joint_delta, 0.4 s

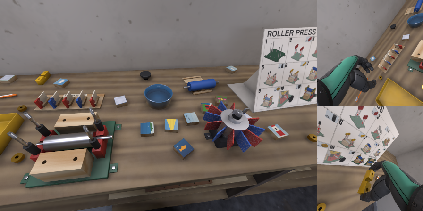R joints 98 106 -76 101 62 -75 26, 390 -660 143, -14 -23 -96, 82 -58 1, 78, tips 15 1 125, 24 94 126, 6 94 125, -10 42 56, -22 41 51. L joints 74 77 -28 88 93 -92 -16, 497 448 243, -1 0 -100, -90 43 1, 28, tips 15 -26 124, 24 -68 125, 6 -69 126, -10 -40 66, -21 -39 60. Torso joints 203. Base. Head -7 36. Camera 162 -11 392, 69 -10 -71, -12 -99 2

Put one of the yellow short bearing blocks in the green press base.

R556466535647518365568486t501532498i499484500m499484498r500500500l500500500 L497502500501502503500501t500500500m500500500r500500500l500500500 T501 B500500500 E499500
